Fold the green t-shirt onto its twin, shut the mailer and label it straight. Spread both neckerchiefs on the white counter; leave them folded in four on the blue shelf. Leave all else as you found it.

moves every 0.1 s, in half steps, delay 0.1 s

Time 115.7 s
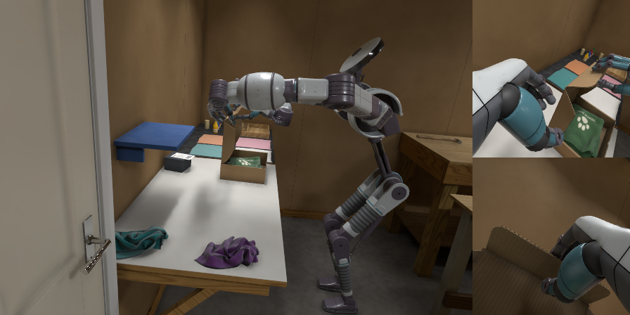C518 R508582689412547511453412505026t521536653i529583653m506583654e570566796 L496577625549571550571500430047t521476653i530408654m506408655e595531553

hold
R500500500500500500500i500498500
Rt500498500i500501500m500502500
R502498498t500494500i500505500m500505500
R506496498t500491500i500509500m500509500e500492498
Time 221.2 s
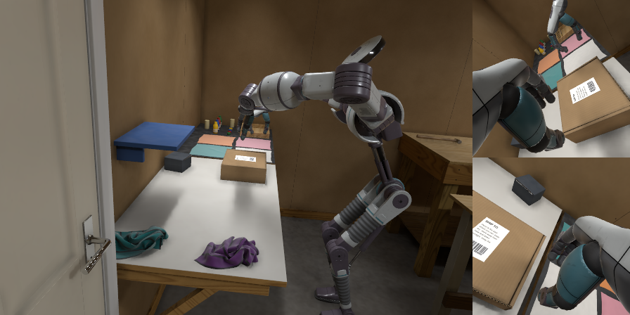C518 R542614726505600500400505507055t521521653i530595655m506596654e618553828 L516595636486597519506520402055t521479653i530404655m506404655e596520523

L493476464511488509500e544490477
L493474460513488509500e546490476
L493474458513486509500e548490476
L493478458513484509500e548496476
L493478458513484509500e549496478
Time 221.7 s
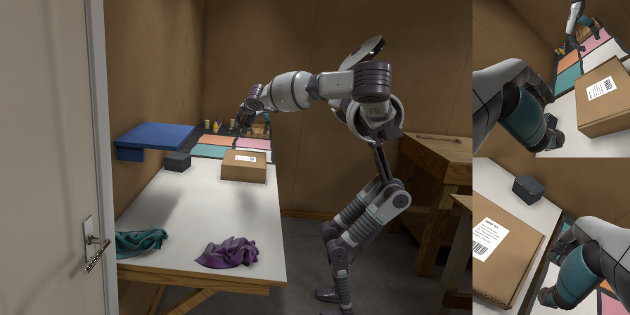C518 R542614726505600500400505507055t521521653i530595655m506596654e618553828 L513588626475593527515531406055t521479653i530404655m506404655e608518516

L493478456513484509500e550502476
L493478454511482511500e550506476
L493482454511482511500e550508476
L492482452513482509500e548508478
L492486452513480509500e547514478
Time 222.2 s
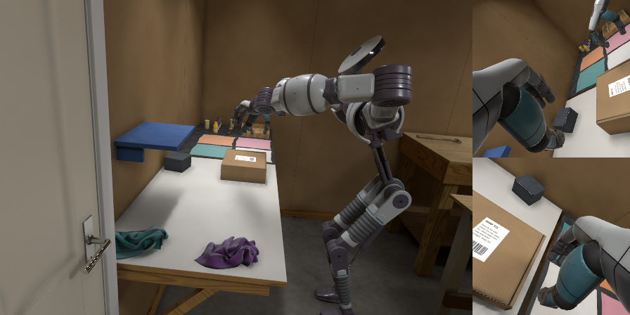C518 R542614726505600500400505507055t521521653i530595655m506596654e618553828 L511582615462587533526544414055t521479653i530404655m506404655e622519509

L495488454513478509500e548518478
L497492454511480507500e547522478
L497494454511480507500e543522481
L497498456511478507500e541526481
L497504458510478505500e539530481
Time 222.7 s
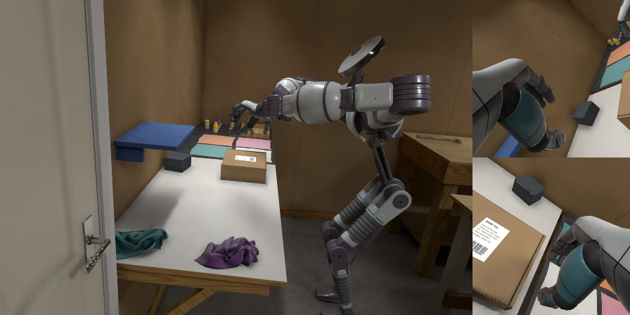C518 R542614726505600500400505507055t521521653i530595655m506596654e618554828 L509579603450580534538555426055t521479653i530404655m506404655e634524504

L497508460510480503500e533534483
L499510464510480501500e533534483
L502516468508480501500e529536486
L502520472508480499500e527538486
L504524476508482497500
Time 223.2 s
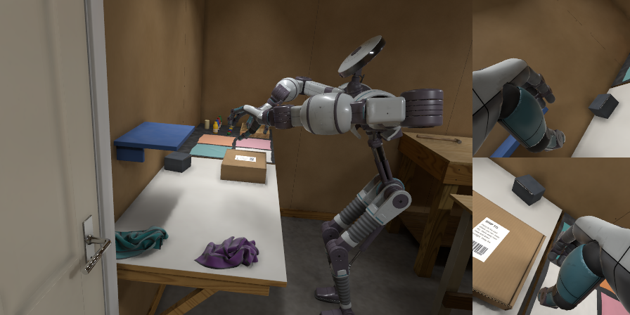C518 R542614726505600500400505507055t521521653i530595655m506596654e618553828 L508582593442576531549562439055t521479653i530404655m506404655e643533499

L504526480508484497500
L505530484506484496500e517542489
L505534490506486494500e509546491
L506536494505486492500e506542494
L504536496503486492500e504544494
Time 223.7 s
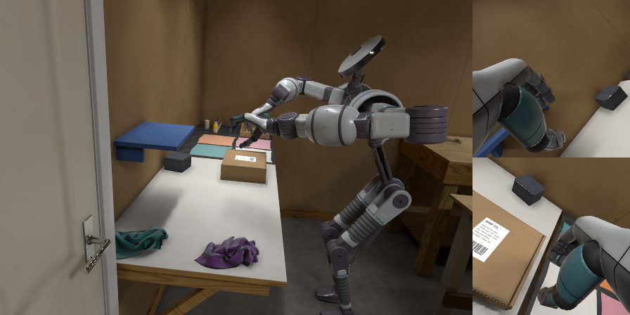C518 R542614726505600500400505507055t521521653i530595655m506596654e618553828 L509589588441576528560564451055t521479653i530404655m506404655e648544496

L502532498503488490500e500538496
L502532498501488488500e498538496
L502534498501488488500e496534498
Re500496500 L500528500499490488500e492536499
L500532502499490486500e488536499
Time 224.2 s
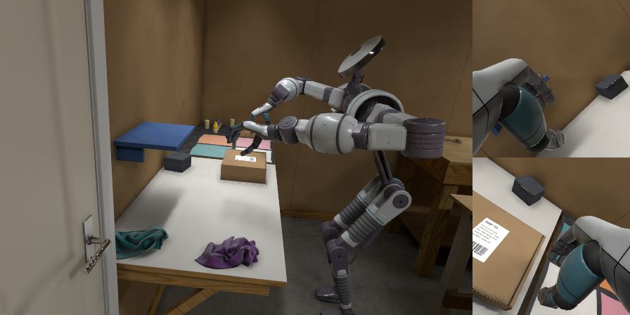C518 R542615726505600500400505507055t521521653i530595655m506596654e618553828 L510599587446581524571559460055t521479653i530404655m506404655e648554495

L500524504499492486500e484528501
L505532508499494484500e482528501
L505528510497496484500
L507526512495496482500
L509522511495496482500
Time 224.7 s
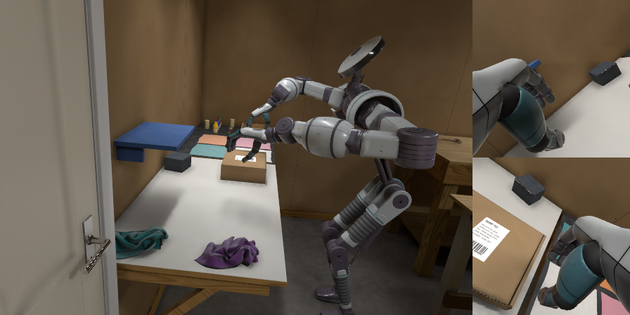C518 R542614726505600500400505507055t521521653i530595655m506596654e618553828 L511606588457588519580547463055t521479653i530404655m506404655e644562495

L511520509495498484500e482514501
L510514503495498484500e484506503
L512512499495496482500e486502501
L512512497495496482500
L512504493493496484500
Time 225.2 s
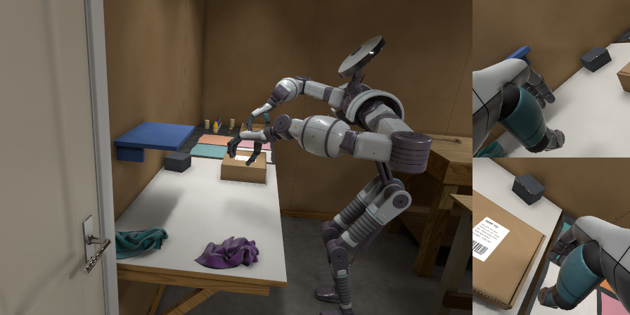C518 R542614726505600500400505507055t521521653i530595655m506596654e618553828 L514611589470594514587533464055t521479653i530404655m506404655e640566496

L513504491493496484500
L513502491493496484500
L514502493495496486500e492496501
L516502493495496486500
L516498493495496488500
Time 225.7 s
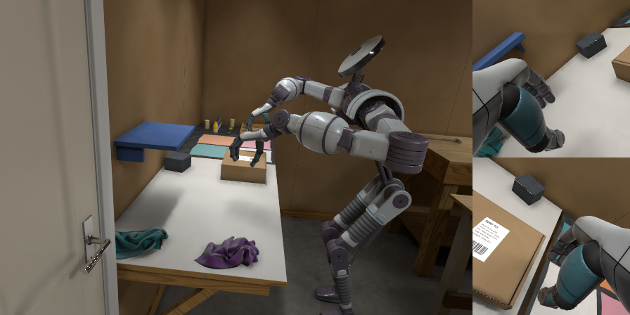C518 R542614726505600500400505507055t521521653i530595655m506596654e618553828 L518612587482598508592520466055t521479653i530404655m506404655e637567497

L516502495495498486500
L514498495495498488500
L512498495495500490500
L512498497495500490500e494494498
L512500497495500490500
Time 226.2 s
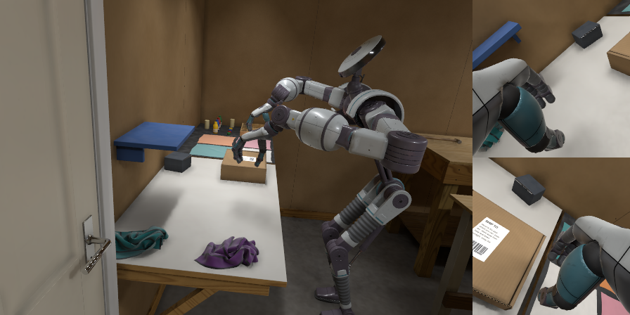C518 R542614726505600500400505507055t521521653i530595655m506596654e618553828 L523612585492600504594509467055t521479653i530404655m506404655e636567497

L512498497495498492500
L510498497497500492500
L510500497498500494500
L506498498498500496500
L506500498498500496500
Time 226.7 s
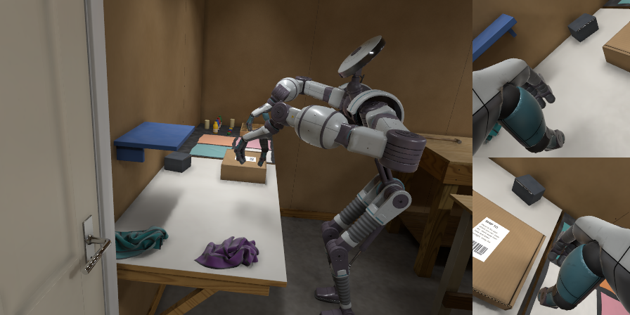C518 R542614726505600500400505507055t521521653i530595655m506596654e618553828 L526612585498600501594502467055t521479653i530404655m506404655e635566497

L504500500
L502500500500500498500
hold
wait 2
B500501500
B500503500
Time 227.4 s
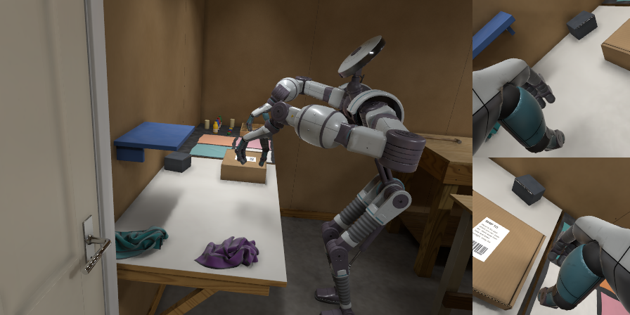C518 R542614726505600500400505507055t521521653i530595655m506596654e618553828 L526612584500600500594500467055t521479653i530404655m506404655e635566497

B500506500
B499510500
B499513500
B499515500
B499517500
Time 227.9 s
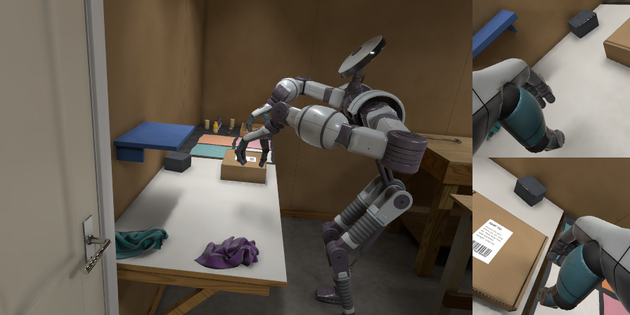C518 R542614722505600500400505507055t521521653i530595655m506596654e618553824 L526612581500600500594500467055t521479653i530404655m506404655e635566493

B499520500
B499523500
B499525500
B499527500
B499530501
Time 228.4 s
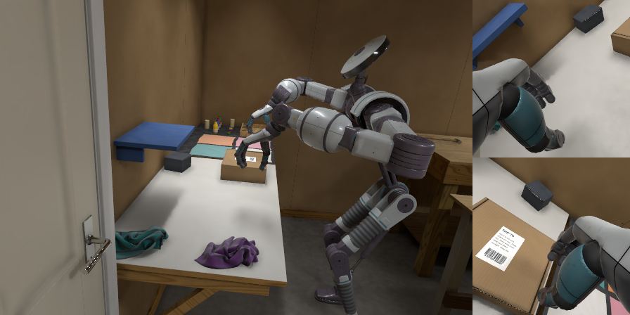C518 R541614712505600500400505507055t521521653i530595655m506596654e618553813 L526612570500600500594500467055t521479653i530404655m506404655e634566482

B498532501
B498533500
B498535500
B498536500
B498538500
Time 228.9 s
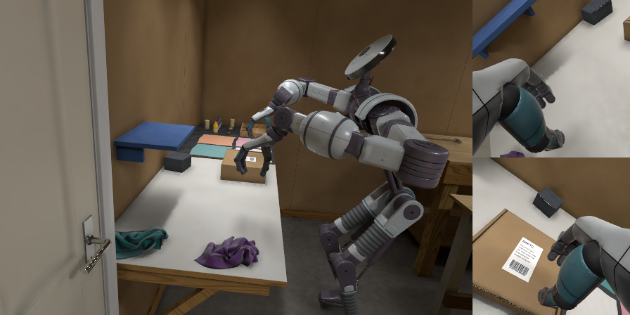C518 R541614694505600500400505507055t521521653i530595655m506596654e617553796 L526612553500600500594500467055t521479653i530404655m506404655e634566466

B498539500
B498540500
B498540501
B498541501
B498541500
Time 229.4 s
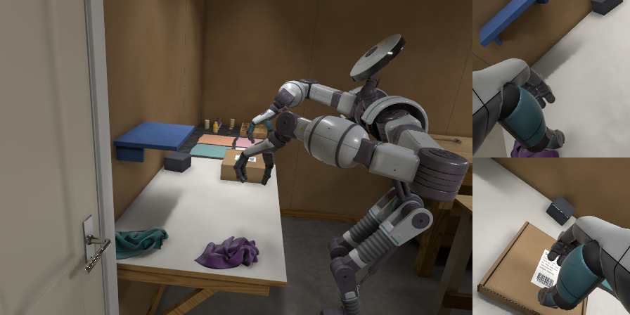C518 R540614674505600500400505507055t521521653i530595655m506596654e617553776 L525612532500600500595500467055t521479653i530404655m506404655e634566445

B498541500
B498541500
B498541500
B498540500
B498540500
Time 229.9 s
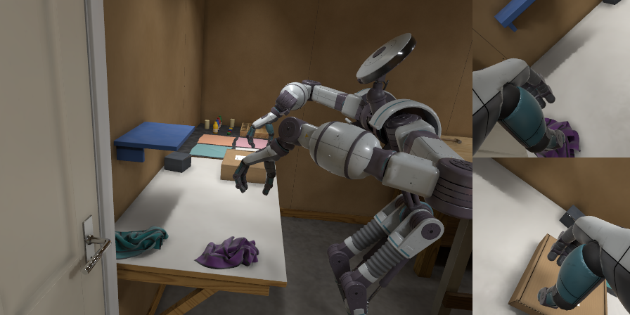C518 R540614652505600500400505507055t521521653i530595655m506596654e616553754 L525612510500600500595500467055t521479653i530404655m506404655e633566423

B498539501
B498537500
B498536500
B498534500
B498533501
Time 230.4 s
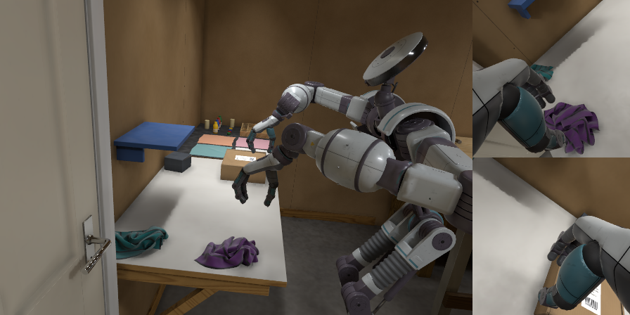C518 R539614632505600500400505507055t521521653i530595655m506596654e616553734 L525612490500600500595500467055t521479653i530404655m506404655e633566403

B498531500
B499529500
B499526500
B499524501
B499522500
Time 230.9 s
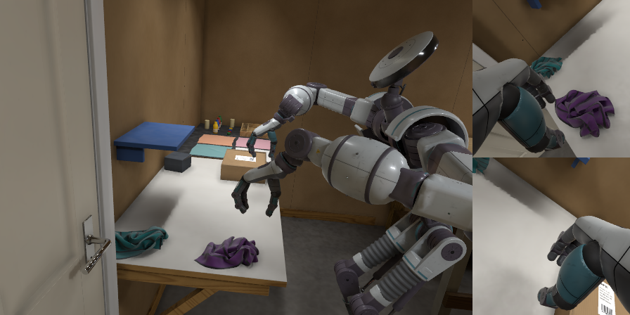C518 R539614615505600500400505507055t521521653i530595655m506596654e615553718 L524612474500600500595500468055t521479653i530404655m506404655e633566387

B499520500
B499517500
B499514500
B499511500
B500508500
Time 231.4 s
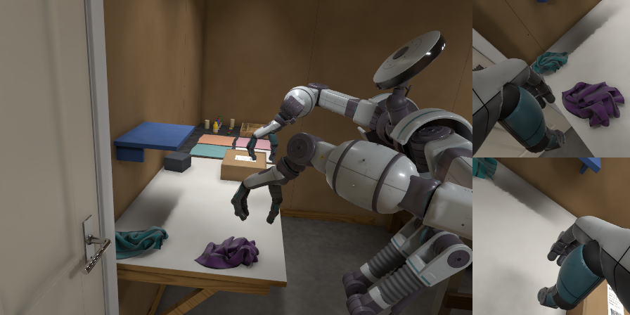C518 R539614605505600500400505507055t521521653i530595655m506596654e615553708 L524612464500600500595500468055t521479653i530404655m506404655e633566377

B500505500
hold
hold
hold
L500504504500496500500t500496500i500503500m500503500
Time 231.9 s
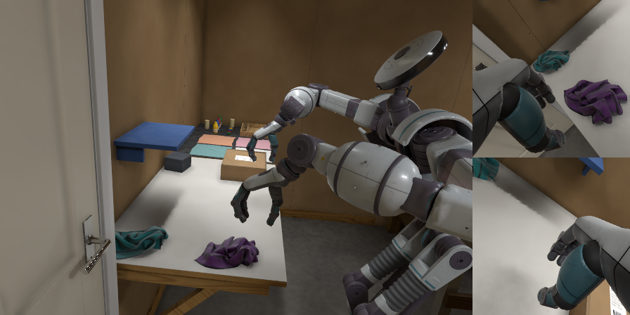C518 R539614603505600500400505507055t521521653i530595655m506596654e615553705 L524612461500600500595500468055t521479653i530404655m506404655e633566375

L499512508500492500500t500494500i500505500m500505500
L499520512500490500500t500494500i500505500m500505500
L497526516500486500500t500496500i500505500m500505500
L497532520500482500500t500496500i500505500m500505500
L498538522500480500500i500502500m500501500
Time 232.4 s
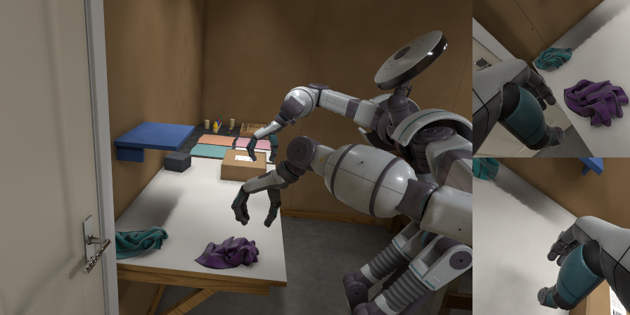C518 R539614603505600500400505507055t521521653i530595655m506596654e615553705 L524616464500600500597500475043t522473653i530410655m506410655e630568376

L498542524500478502500t501489498i500507499m500503499
L498544524498478502500t500499500i500501500m500501500
L498544522498478500500t500497499i500503499m500503499
L497544520500478500500t499504501i500498501m500500501
L498546522500480500500i500498500
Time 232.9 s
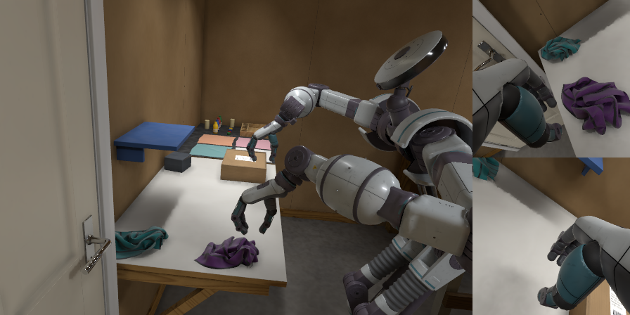C518 R539614603505600500400505507055t521521653i530595655m506596654e615553705 L523626470500600500600500494032t522467653i530416654m506414654e623574378

L498546522498480500500
L498550522498482500500
L497550520500484500500t500501500m500500499e471528516
L497548518500486500500e475524514
L497540514500488502500
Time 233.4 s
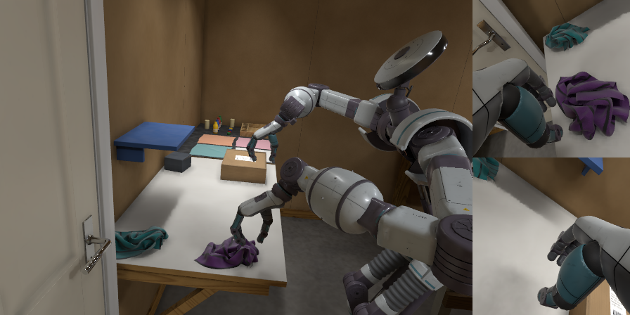C518 R539614603505600500400505507055t521521653i530595655m506596654e615553705 L523639475500600500599499512036t521470653i530414654m506414655e615583382

L499532510498492500500
L501524508498494500500
L500512504
L500506502
hold
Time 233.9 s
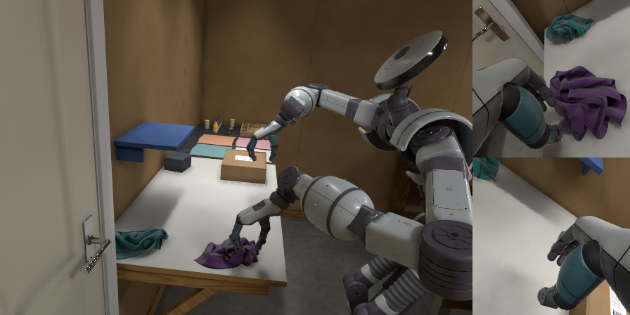C518 R539614603505600500400505507055t521521653i530595655m506596654e615553705 L522647478500600500598500519036t521470653i530414654m506414654e611587385

hold
hold
L500504500
L500508500
L500512502
L500512502
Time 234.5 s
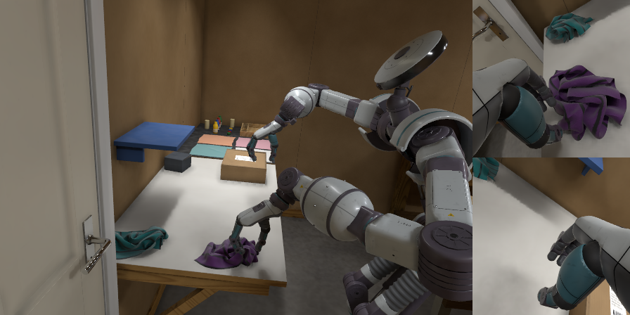C518 R539614603505600500400505507055t521521653i530595655m506596654e615553705 L522648478500600500598500519036t521470653i530414654m506414654e611588385

L502512500
L502512500
L502512500
L500512500
L500510500
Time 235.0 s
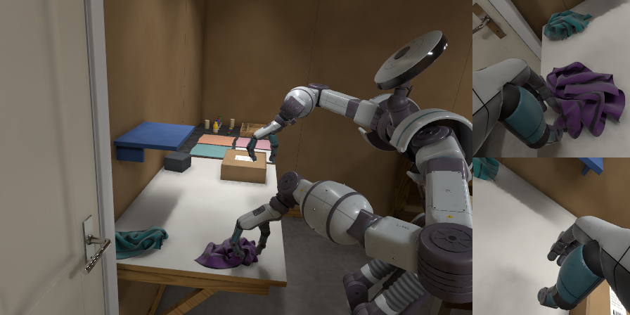C518 R539614603505600500400505507055t521521653i530595655m506596654e615553705 L522651478500600500598500519036t521470653i530414654m506414654e611589385

L500510500
L502512500
L502512500502500500500
L500512502
L500512500
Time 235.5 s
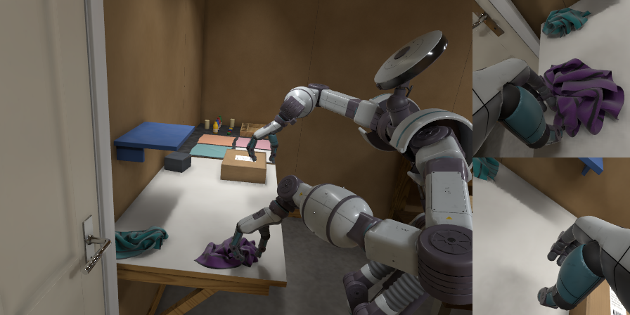C518 R539614603505600500400505507055t521521653i530595655m506596654e615553705 L523654478500600500598500519036t521470653i530414654m506414654e611590386

L502512500
L502512500
L500512500
L500512500
L500510500
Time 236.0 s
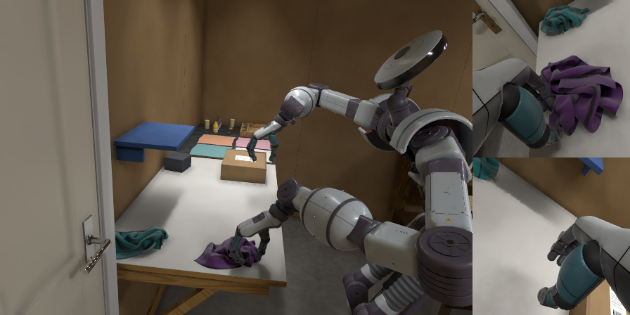C518 R539614603505600500400505507055t521521653i530595655m506596654e615553705 L523657478500600501598500519036t521470653i530414654m506414654e612591386

hold
L500502500
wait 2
Lt500498500i500501500m500501500
Lt500495500i500504500m500504500
Lt500495500
Lt500495500i500504500m500504500
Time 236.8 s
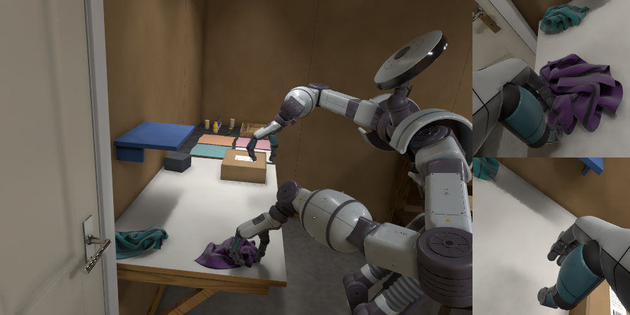C518 R539614603505600500400505507055t521521653i530595655m506596654e615553705 L523658478500600501598500519033t521468653i530415654m506415654e612592386

Lt500496500i500504500m500504500
Lt500496500m500504500
Lt500496500i500504500m500504500
Lt500496500i500504500m500504500
Lt500496500i500504500m500504500
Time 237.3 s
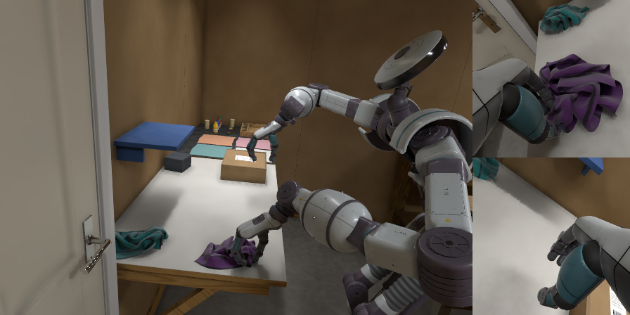C518 R539614603505600500400505507055t521521653i530595655m506596654e615553705 L523658478500600501598500519020t522461653i530421654m506421654e612592386

Lt500496500i500504500m500504500
Lt500496500i500504500m500504500
Lt500495500i500504500m500504500
Lt499495500i500504500m500504500
Lt500495500i500505500m500504500
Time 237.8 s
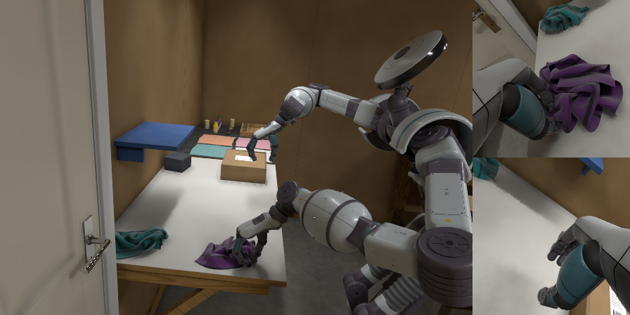C518 R539614603505600500400505507055t521521653i530595655m506596654e615553705 L523658478500600501598500519008t522455653i530427654m506428654e612592386

Lt500495500i500505500m500504500
Lt500495500i500505500m500505500
Lt500495500i500505500m500505500
Lt500493499i500507499m500505500
Lt500497499i500508499m500505500
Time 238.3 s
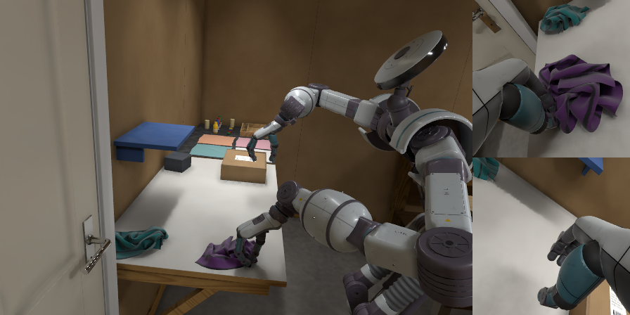C518 R539614603505600500400505507055t521521653i530595655m506596654e615553705 L523658478500600501598500519000t521451654i530432656m506434655e612592386

Lt501489496i499508497m500503498
Lt503477492i499515494m500506496
Lt504466486i499521491m501509495
Lt505465485i499523490
Lm501509495
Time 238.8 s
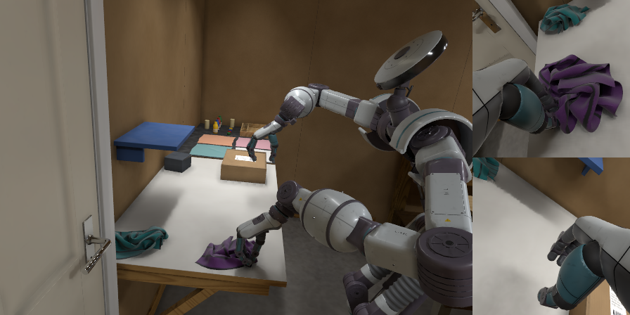C518 R539614603505600500400505507055t521521653i530595655m506596654e615553705 L523658478500600501598500519000t520451654i529433656m506437654e612592386

Lt506465486
hold
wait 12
R499500490t500504500i500498500m500498500 L502494498500504500500
R501500480t500507500i500495500m500495500 L504486496500508500500
R502500470500500502500i500495500 L504478494500510500500
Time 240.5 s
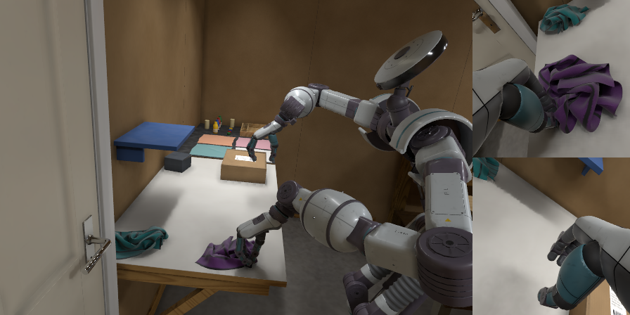C518 R539614603505600500400505507054t521521653i530595655m506595654e614553705 L523658478500600501598500518000t518450654i526433656m506436654e612591386

R501502462t500505500i500495500m500495500 L503472492500514500500
R501502452500500502500t500503500i500495500m500495500 L505468490500518500500
R500502446500500502500i500498500m500499500 L507466487500520500500
R500504440t501509498i500494499m500497499e439490460 L507470487500522500500
R497506436500500502500t500500499i500499500m499500500e434488452 L507472483500524500500
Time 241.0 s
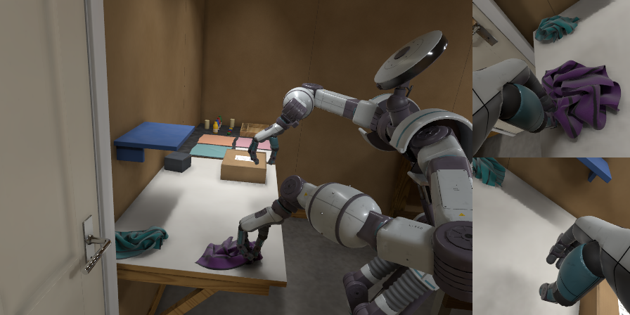C518 R539615592504600500400504507038t521529653i529587655m506588654e604553699 L524651476500600500600500504000t518450654i526433656m506436654e617585382

R497506434500500504500t500504499i500496499m500498500e434494451 L507476481500526500500
R497504434t499497501i500502500e436496448 L505476482502526500500
R499508434500500502500t500498501e436498444 L507478481502524500500
R497506436500500504500e440498444 L505476480500524500500
R497510436e442504442 L507480479500524498500
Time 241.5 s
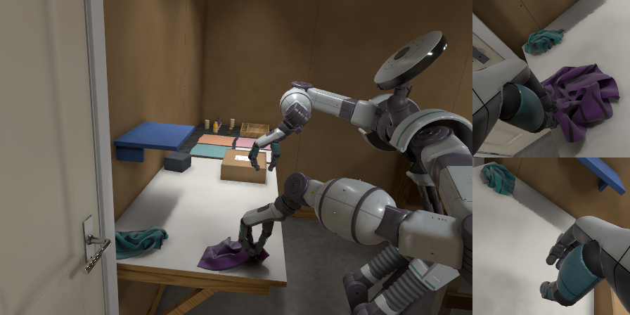C518 R538616575501600500400501507035t521531653i529586654m506586654e587551686 L526644472499600500598501482000t518450654i526433656m506436654e625577378

R495510436e444502440 L505482480502524498500
R493514436e448502444 L505484480502526500500
R493514436 L504484478500526500500
R493518436 L504486478500524500500
R494524438 L506492477502524498500
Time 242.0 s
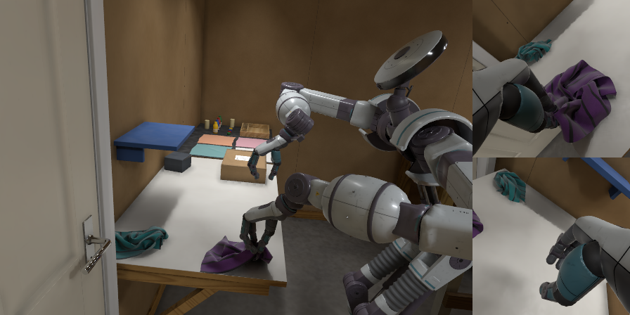C518 R537619558500600500400500507036t522530653i529586654m506586654e572551671 L527639466499600499592500460000t518450654i525433656m506436654e632570375

R494522442e460510443 L502492478502524498500
R494520446e464508444 L503492480500522500500
R495520454e473510456 L503496482500518500500
R493516462e479512461 L503498484502516500500
R496512470e484508471 L501498488502512498500
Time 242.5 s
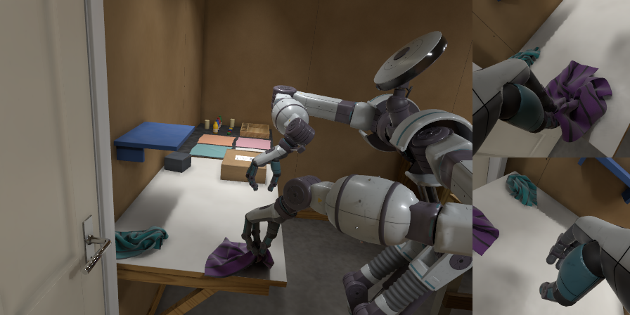C518 R535625543500600501400500507036t522530653i529586654m506586654e562555656 L528637461499600499582500442000t518451654i525433656m506436654e637567374

R498514478e486510477 L503504492500508498500
R497504488 L500498496500504500500
R500500496 L500498498500502500500
hold
hold
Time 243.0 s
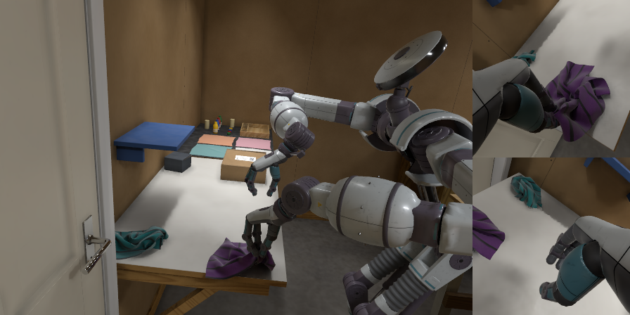C518 R534627539500600501400500507036t522530653i529586654m506586654e559556651 L529637459500600500578500437000t518451654i525433656m506436654e638567374

hold
hold
hold
R501502490500502500500t500502500m500499500
R502502478i500497500m500497500
R504506466500504500500t500505499i500498500m500499500
